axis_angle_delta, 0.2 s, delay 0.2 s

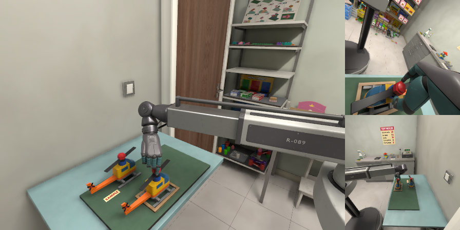R 675 125 153, 1 1 -100, -65 76 0, 22, tips 15 19 122, 15 76 123, 7 36 87, -9 31 78, -18 32 70. Base. Camera 351 610 613, 43 -82 -37, -88 -47 2

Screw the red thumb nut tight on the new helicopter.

position: 0.0 0.0 0.0; rotation: -0.12 0.82 -0.56 0.9; gripper: 1.5; thumb: 0.0 0.5 0.0; index: 0.0 -0.5 0.0; middle: 0.0 0.0 0.0; ring: 0.0 0.0 -0.1; little: 0.0 0.0 0.0
base: 0.0 0.0 0.0
